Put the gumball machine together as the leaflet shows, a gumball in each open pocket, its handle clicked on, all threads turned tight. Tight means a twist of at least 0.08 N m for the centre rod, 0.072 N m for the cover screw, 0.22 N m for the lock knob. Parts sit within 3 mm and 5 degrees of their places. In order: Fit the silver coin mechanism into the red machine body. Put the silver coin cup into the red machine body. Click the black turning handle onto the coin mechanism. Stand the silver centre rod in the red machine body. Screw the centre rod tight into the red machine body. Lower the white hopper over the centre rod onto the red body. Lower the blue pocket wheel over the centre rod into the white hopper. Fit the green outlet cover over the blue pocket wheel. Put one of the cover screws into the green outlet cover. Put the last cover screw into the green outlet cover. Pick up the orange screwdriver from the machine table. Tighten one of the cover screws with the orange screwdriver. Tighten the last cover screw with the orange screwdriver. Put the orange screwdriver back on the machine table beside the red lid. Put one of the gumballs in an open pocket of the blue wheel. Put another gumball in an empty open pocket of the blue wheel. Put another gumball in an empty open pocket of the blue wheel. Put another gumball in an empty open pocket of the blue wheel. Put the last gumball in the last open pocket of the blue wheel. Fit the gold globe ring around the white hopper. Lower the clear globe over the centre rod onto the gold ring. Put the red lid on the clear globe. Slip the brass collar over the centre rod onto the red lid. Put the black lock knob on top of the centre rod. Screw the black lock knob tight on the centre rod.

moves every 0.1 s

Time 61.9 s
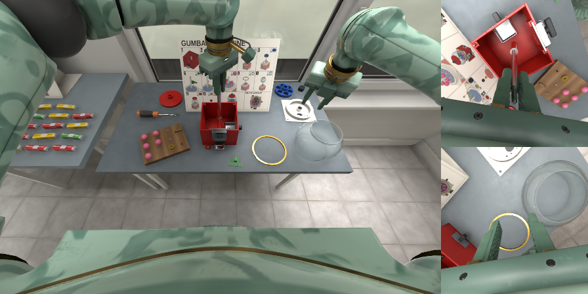C560 R579584340511598518587500450040e623540279 L503578351501600500430501429012e447513305 E500560

L499499499500522500500
L499499499499544500500
L499499499499554500500e497511502
L499499499499554500500
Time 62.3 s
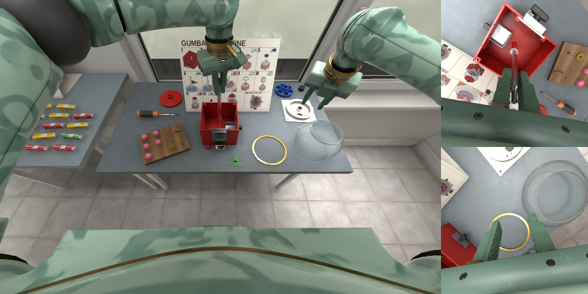C560 R579584340511598518587500450040e624540279 L503578351501600500404501471012e446517306 E500560

L500499499500554500500
L500499499500554500500
L500499500499553500500
L500499500499554500500
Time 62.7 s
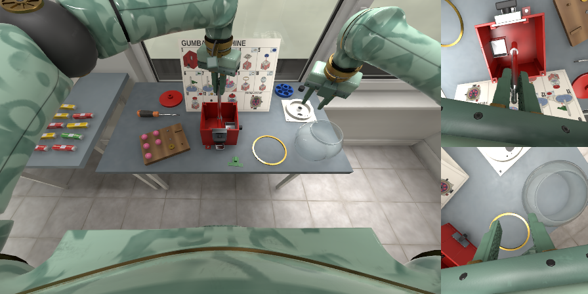C560 R579584340511598518587500450040e624540279 L503578351501600500407501538012e445522307 E500560

L501499500500554500500
L501499500500554500500
L501499500500554500500
L501499499500555500500
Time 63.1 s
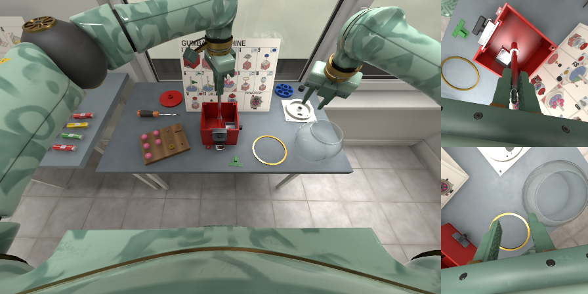C560 R579584340511598518587500450040e624540279 L502578351500600500470500595012e445528307 E500560

L502499499500554500500
L502498499500554500500
L502498499499555499500
L502498499499555500500
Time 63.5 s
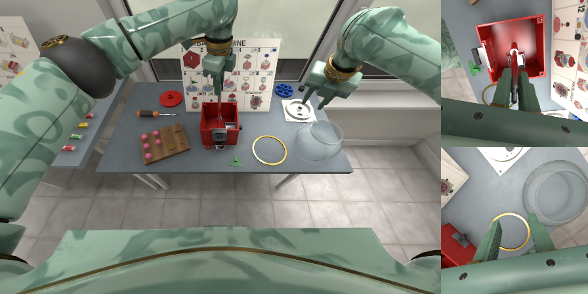C560 R579584340511598518587500450040e624540279 L502578352500600500537500593012e445533307 E500560

L502498498500554500500
L502498498500554500500
L502498498499554500500
L502498498499555500500
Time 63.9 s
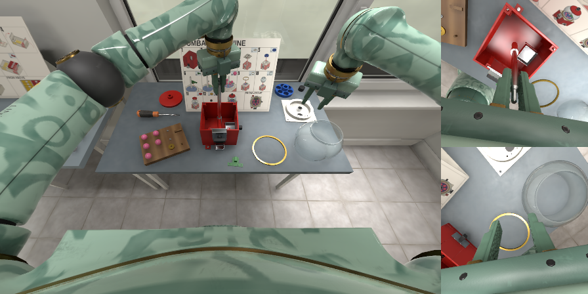C560 R579584340511598518587500450040e624540279 L502578352500600500595500531012e447538307 E500560

L502498498499554500500
L502498498499554500500
L502498498499555500500
L502498498500555500500
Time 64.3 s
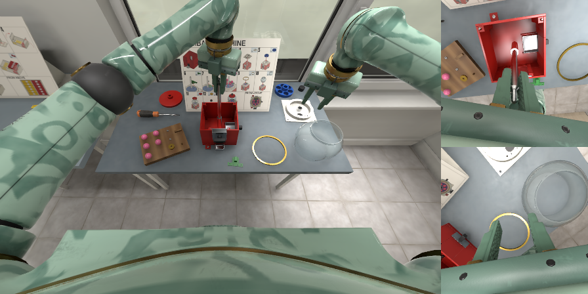C560 R579584340511598518587500450040e624540279 L502578352501600500590499456012e449542306 E500560

L501498498500554500500
L501497498500554500500
L501497498500554500500
L501497498500551500512
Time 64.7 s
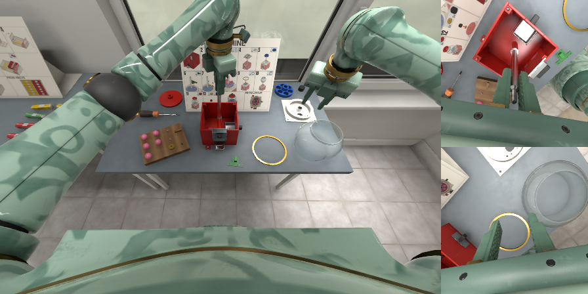C560 R579584340511598518587500450040e624540279 L503578351501600500541500409012e451547305 E500560

L501497499500537500500
L501497499500522500500
L500500499500509500500
hold
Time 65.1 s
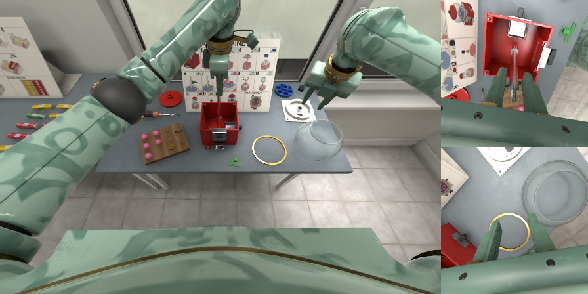C560 R579584340511598518587500450040e623540279 L503578351501600500495500400024e453548305 E500560

hold
L500500499
hold
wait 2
L500499499500478500500
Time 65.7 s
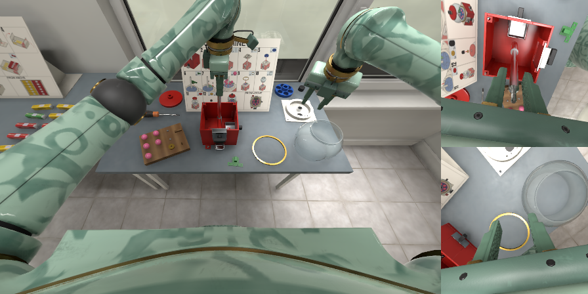C560 R579584340511598518587500450040e624540279 L503578351501600500495500400024e453548305 E500560

L500499500500457500500
L499499500500447500500
L499500500500446500500
L499500500500446500500
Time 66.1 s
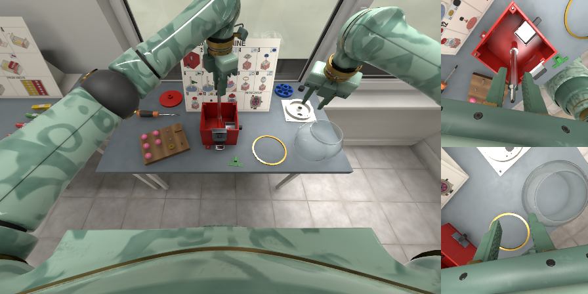C560 R579584340511598518587500450040e624540279 L503578352500600500559500419024e450544306 E500560

L499499499500446500500
L499499500501445500500
L499499500501446500500
L500499499500446500500
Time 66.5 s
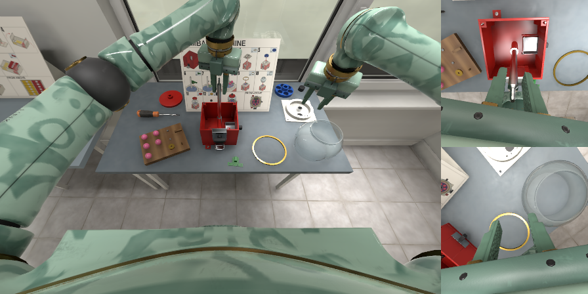C560 R579584340511598518587500450040e624540279 L503578352500600500599500485024e448539307 E500560

L499499499500446499500
L499500499500446500500
L499499499500447500500
L500499499500445500500
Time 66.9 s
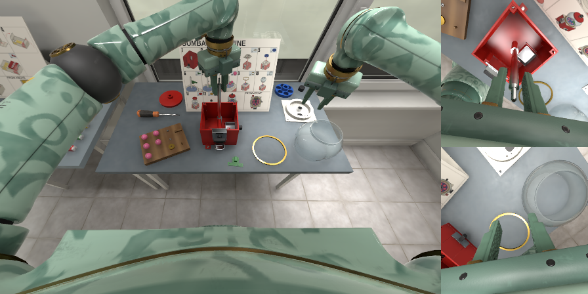C560 R579584340511598518587500450040e624540279 L502578352501600500581500559024e446534307 E500560

L500499499501446500500
L499500499500446500500
L499499499500446500500
L499499499500446500500
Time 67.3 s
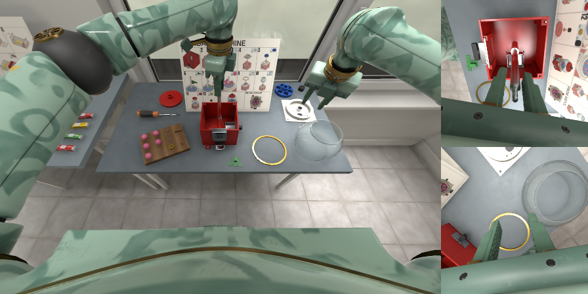C560 R579584340511598518587500450040e624540279 L502578351501600500516500599024e445530307 E500560

L500499499500446500500
L500499499500446500500
L500499499500446500500
L500500499500447500500
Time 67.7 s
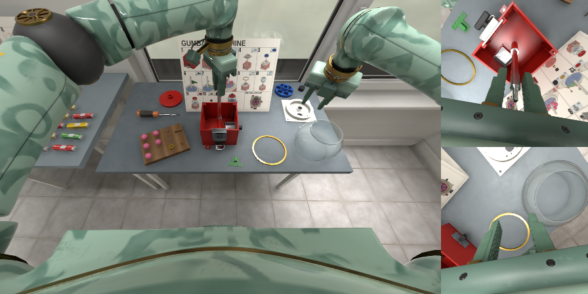C560 R579584340511598518587500450040e624540279 L502578351501600500442500581024e445525307 E500560

L500500499500446500500
L500499499500446500500
L500499499501446500500
L500499499501446500500
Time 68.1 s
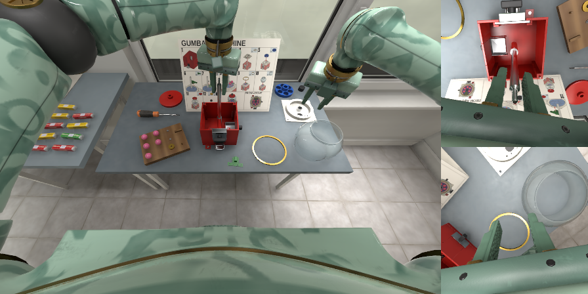C560 R579584340511598518587500450040e624540279 L503578351501600500404501527024e445519307 E500560

L500499499500446500500
L500499500500446500500
L500500500500449500476
L500499499500462500500
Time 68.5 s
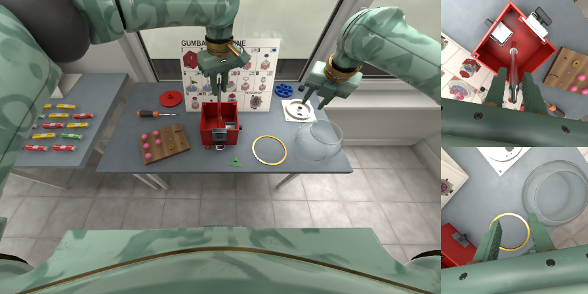C560 R579584340511598518587500450040e623540279 L503578351501600500417500444022e447515306 E500560

L500499499500479500500
L500499499500491500500
hold
hold
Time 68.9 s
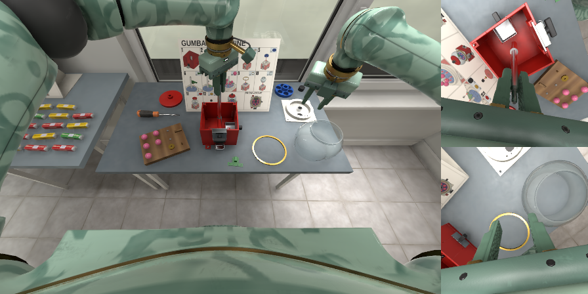C560 R579584340511598518587500450040e624540279 L503578351501600500430501429012e447514305 E500560

hold
hold
L499499499500522500500
L499499499500544500500
L499499499500554500500
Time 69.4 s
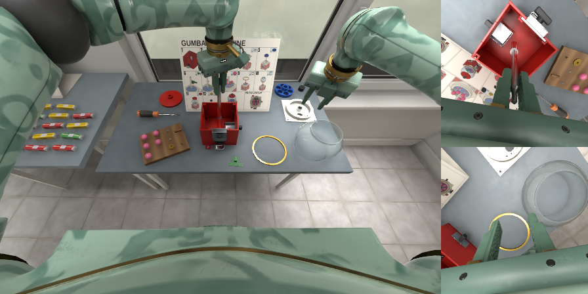C560 R579584340511598518587500450040e623540279 L503578351501600500411501454012e446516306 E500560

L500499499499553500500e499511502
L500499499499554500500
L500498499500554500500
L500498499499554500500
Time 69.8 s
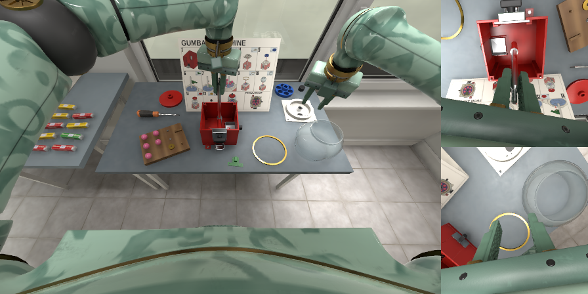C560 R579584340511598518587500450040e624540279 L503578351501600500404501528012e445521307 E500560

L500498499499555500500
L500498499500555500500
L501498499500554500500
L501498499500554500500
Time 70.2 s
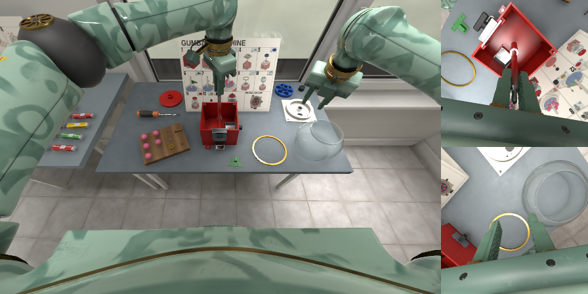C560 R579583340511598518587500450040e624540279 L502578351500600500460500592012e444527307 E500560

L501498499500554500500
L501498499499555500500
L502498499499555500500
L502498499500555500500
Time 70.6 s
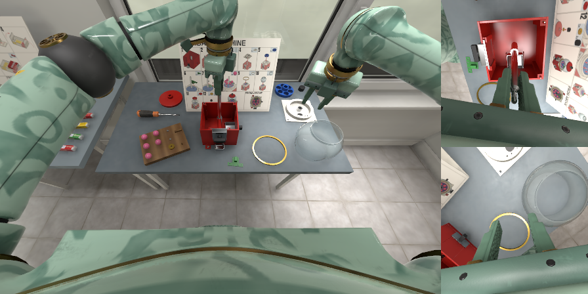C560 R579583340511598518587500450040e624540279 L502578351500600500528500596012e445532307 E500560

L502498499500554499500
L502498499499554499500
L502498498499553500500
L502498498499555500500
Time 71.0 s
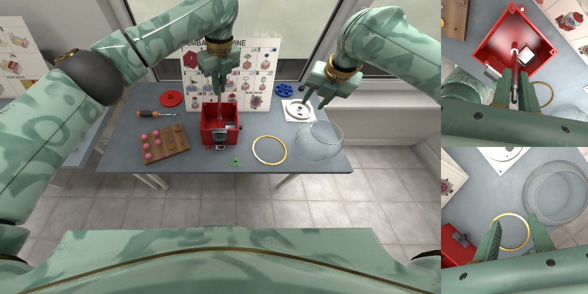C560 R579584340511598518587500450040e624540279 L502578352500600500591500540012e446537307 E500560

L502498498500554500500
L502497498500554500500
L502497498499555500500
L502497498499554500500
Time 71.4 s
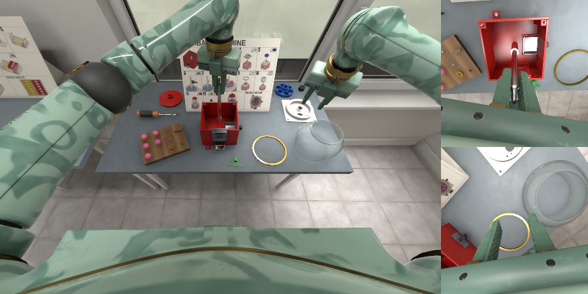C560 R579584340511598518587500450040e624540279 L502579352501600500593499464012e448542306 E500560

L502497498500554500500
L502497498500554500500
L502497498500555500500
L501497498500554500500
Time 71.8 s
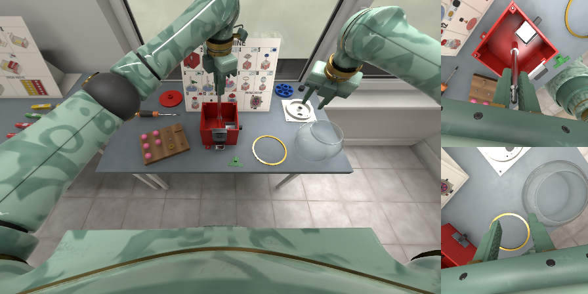C560 R579584340511598518587500450040e624540279 L503579351501600500541500409012e451546305 E500560

L501497498500551500512
L501497499500537500500
L501498499500521500500
L500500499500509500500
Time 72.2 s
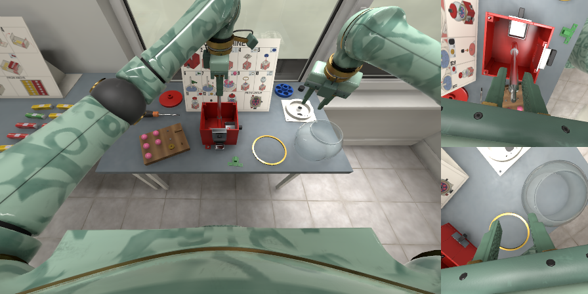C560 R579584340511598518587500450040e624540279 L503578351501600500496500400024e453548305 E500560

hold
hold
hold
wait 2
L500500500500478500500
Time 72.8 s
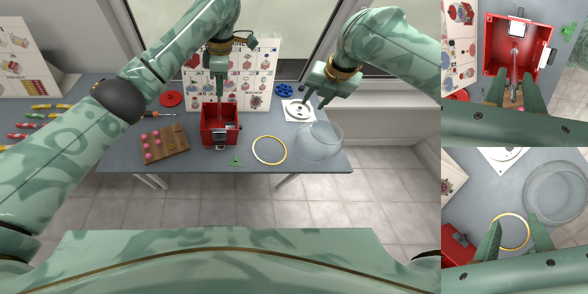C560 R579584340511598518587500450040e624540279 L503578351501600500495500400024e453548305 E500560

L500500500500457500500
L500499500500447500500
L499499500500446500500
L499499500500445500500
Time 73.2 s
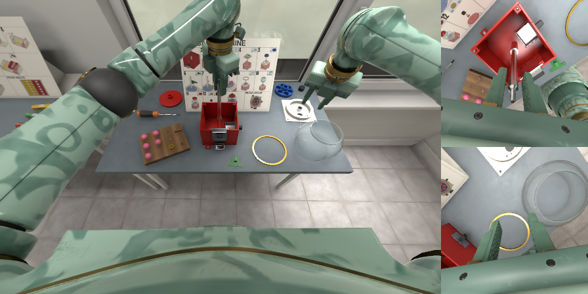C560 R579584340511598518587500450040e624540279 L503578352500600500567499426024e450544306 E500560

L499499499500446500500
L499499499501447500500
L500500499501447500500
L500499499500446499500
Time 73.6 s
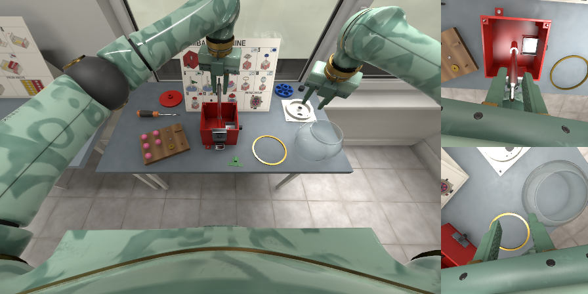C560 R579584340511598518587500450040e624540279 L503578351500600500599500484024e448539307 E500560

L499499500500445499500
L499499500500445500500
L499499499500446500500
L499499499500446500500
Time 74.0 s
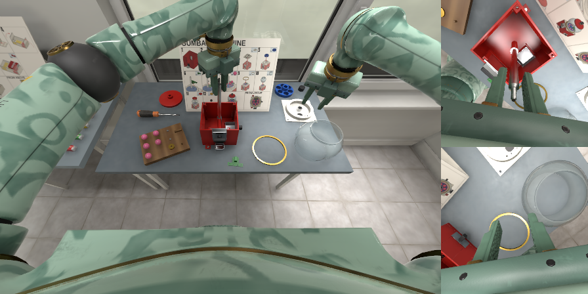C560 R579584340511598518587500450040e623540279 L502578351501600500575499566024e446535307 E500560

L499499499500445500500
L499500499500446500500
L500500499500446500500
L500499499500446500500
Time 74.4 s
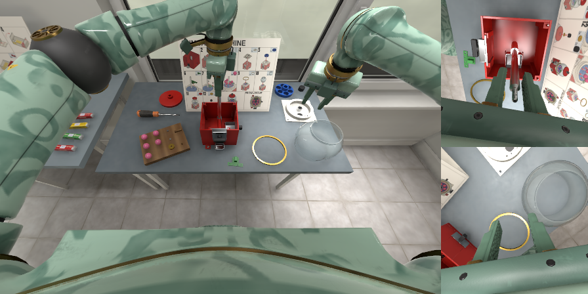C560 R579584340511598518587500450040e624540279 L502578351501600500507500600024e445530307 E500560

L500499499500446500500
L500499499500446500500
L500500498500446500500
L500499499500445500500
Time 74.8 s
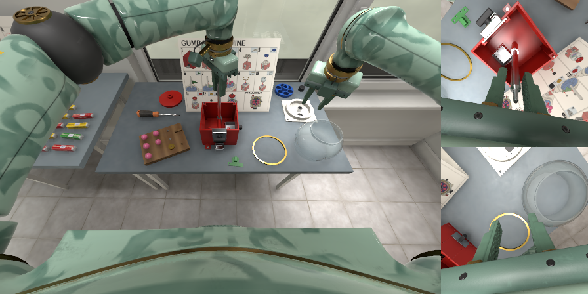C560 R579584340511598518587500450040e624540279 L503578351501600500434501576024e445525307 E500560

L500499499500446500500
L500499499500446500500
L500499499500447500500
L500499499500447500500
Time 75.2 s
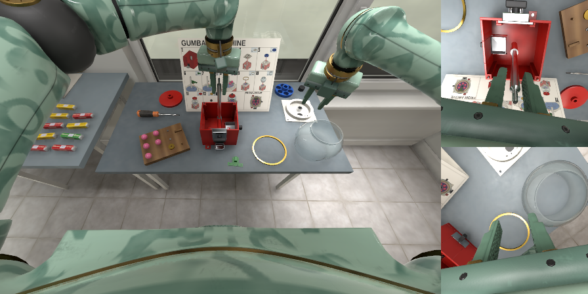C560 R579584340511598518587500450040e624540279 L503578351501600500400501508024e445520307 E500560

L500499500500446500500
L500499500501445500500
L500500499500448500476
L500500499500463500500
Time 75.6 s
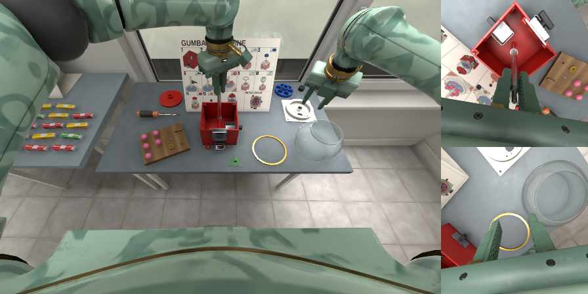C560 R579584340511598518587500450040e624540279 L503578351501600500422501438012e447515306 E500560

L500499499500479500500
L499499499500492500500
hold
L499499499500500501500
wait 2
